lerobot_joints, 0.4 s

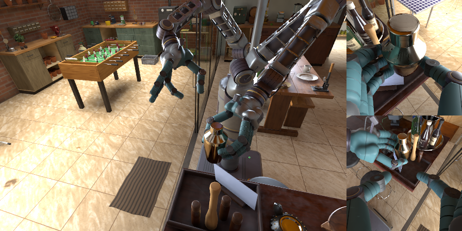R joints -52 52 13 72 37 55 7, 262 655 406, -49 65 -58, 79 61 0, 67, tips 0 -49 232, 37 164 207, 0 46 234, -37 164 207. L joints 18 -42 -61 138 -15 -3 54, 117 814 258, 50 66 -56, 79 -61 0, 76, tips 0 52 231, 37 -49 235, 0 -52 235, -37 -41 233. Torso joints 232. Camera 97 1381 805, 26 -77 -58, -96 -28 -6
{"right_j1.pos": -52.3, "right_j2.pos": 52.1, "right_j3.pos": 12.7, "right_j4.pos": 72.2, "right_j5.pos": 36.7, "right_j6.pos": 55.3, "right_j7.pos": 7.0, "right_grip.pos": 33, "right_thumb_x.pos": 0.0, "right_thumb_y.pos": -49.4, "right_thumb_z.pos": 231.8, "right_index_x.pos": 36.8, "right_index_y.pos": 164.3, "right_index_z.pos": 206.7, "right_middle_x.pos": 0.0, "right_middle_y.pos": 46.1, "right_middle_z.pos": 234.4, "right_ring_x.pos": -36.8, "right_ring_y.pos": 164.3, "right_ring_z.pos": 206.7, "left_j1.pos": 18.1, "left_j2.pos": -41.6, "left_j3.pos": -61.3, "left_j4.pos": 137.6, "left_j5.pos": -14.5, "left_j6.pos": -2.7, "left_j7.pos": 54.0, "left_grip.pos": 38, "left_thumb_x.pos": 0.0, "left_thumb_y.pos": 52.3, "left_thumb_z.pos": 231.2, "left_index_x.pos": 36.8, "left_index_y.pos": -49.2, "left_index_z.pos": 234.5, "left_middle_x.pos": 0.0, "left_middle_y.pos": -52.5, "left_middle_z.pos": 234.8, "left_ring_x.pos": -36.8, "left_ring_y.pos": -41.1, "left_ring_z.pos": 233.1, "t1.pos": 231.8}

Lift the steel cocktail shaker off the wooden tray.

{"right_j1.pos": -57.6, "right_j2.pos": 55.0, "right_j3.pos": 13.9, "right_j4.pos": 68.6, "right_j5.pos": 36.4, "right_j6.pos": 54.1, "right_j7.pos": 9.6, "right_grip.pos": 33, "right_thumb_x.pos": 0.0, "right_thumb_y.pos": -49.4, "right_thumb_z.pos": 231.9, "right_index_x.pos": 36.9, "right_index_y.pos": 164.3, "right_index_z.pos": 206.9, "right_middle_x.pos": 0.0, "right_middle_y.pos": 46.5, "right_middle_z.pos": 234.5, "right_ring_x.pos": -36.9, "right_ring_y.pos": 164.3, "right_ring_z.pos": 206.9, "left_j1.pos": 12.3, "left_j2.pos": -57.2, "left_j3.pos": -65.5, "left_j4.pos": 129.9, "left_j5.pos": -16.7, "left_j6.pos": 19.1, "left_j7.pos": 37.0, "left_grip.pos": 31, "left_thumb_x.pos": 0.0, "left_thumb_y.pos": 21.7, "left_thumb_z.pos": 223.4, "left_index_x.pos": 36.9, "left_index_y.pos": -30.5, "left_index_z.pos": 230.6, "left_middle_x.pos": 0.0, "left_middle_y.pos": -29.7, "left_middle_z.pos": 230.0, "left_ring_x.pos": -36.9, "left_ring_y.pos": -32.0, "left_ring_z.pos": 231.2, "t1.pos": 232.4}
